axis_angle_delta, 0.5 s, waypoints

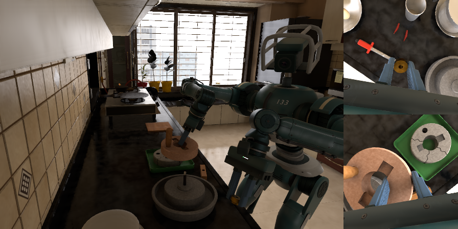R 501 -104 178, 29 -29 -91, -69 -72 2, 46. L 581 304 185, 38 6 -92, 17 -99 0, 27. Base. Camera 967 672 552, -45 -85 -28, -89 46 1

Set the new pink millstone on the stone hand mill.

right position: 3.3 10.1 -1.3; rotation: 0.38 -0.33 0.86 2.8; gripper: 3.7
left position: -0.1 0.0 0.1; rotation: -0.62 -0.75 -0.24 0.1; gripper: 0.0
base: 0.0 0.0 0.0
